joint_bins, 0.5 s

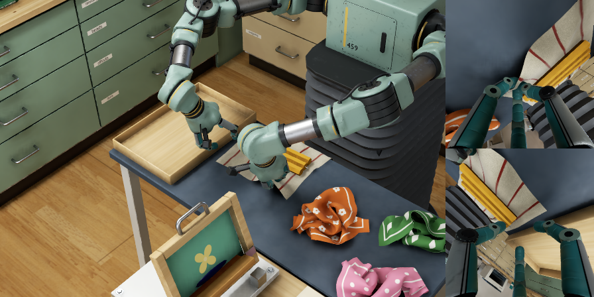R joints 97 25 -108 64 -97 125 -114, 503 -174 89, -52 11 -85, 23 -94 -26, 54, tips 0 -35 146, 30 18 147, -30 17 147. L joints 97 5 -119 61 -72 97 -86, 497 -1 33, -44 -16 -88, -12 -97 23, 0, tips 0 3 146, 10 -3 150, -2 -6 147. Torso joints 299. Base. Camera 1529 852 1324, -53 -53 -66, -68 74 -5

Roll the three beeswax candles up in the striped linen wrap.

128 128 128 128 128 128 128 97 128 128 128 128 128 128 128 128 128 132 126 126 129 121 118 136 98 128 128 128 128 128 128 128 128 128 128 128 128 128
